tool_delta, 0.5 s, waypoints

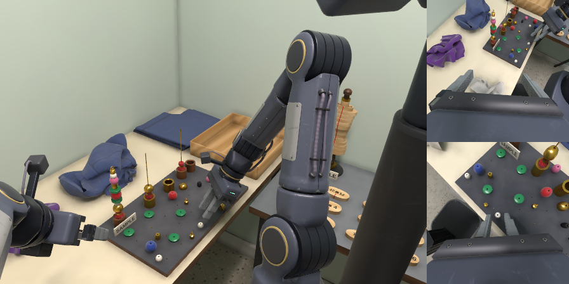R -2 635 710, -48 87 -14, -28 0 96, 29. L -245 461 452, 9 76 65, 99 0 -14, 110. Camera 1489, 2 51 86, 100 -3 0

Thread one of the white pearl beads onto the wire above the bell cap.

R494499533500500500500 L500500500
